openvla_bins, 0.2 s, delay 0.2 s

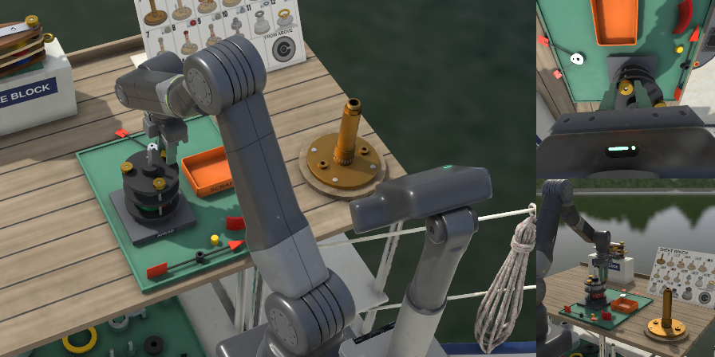R -215 -55 1899, -6 65 76, 51 67 -53, 31. Base. Camera 1580, 6 -65 -76

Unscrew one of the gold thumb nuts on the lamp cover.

128 128 128 122 188 197 71 128 128 128
